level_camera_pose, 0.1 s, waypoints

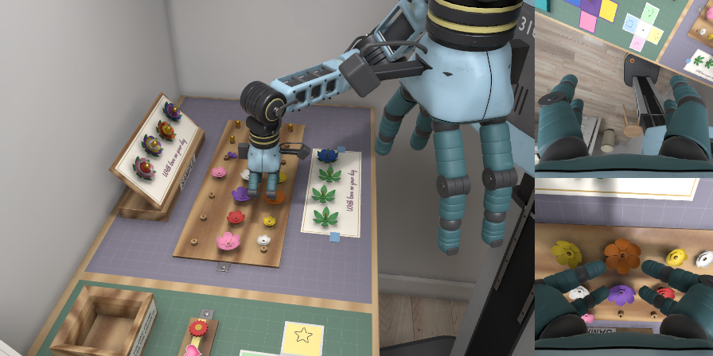R -18 687 816, 0 100 0, -11 0 -99, 37, tips 19 -26 111, 19 26 111, -19 26 111, -19 -26 111. L 138 275 338, 0 100 0, -20 0 98, 112, tips 19 66 131, 19 -66 131, -19 -66 131, -19 66 131. Base. Camera 715, -1 62 78, 100 2 0
R496672454500600500489500401037t500500500i500500500m500500500r500500500 L535569334500600500480500598112t500500500i500500500m500500500r500500500 B500500500

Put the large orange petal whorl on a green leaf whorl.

R495674454500600500489500401037 L535569335
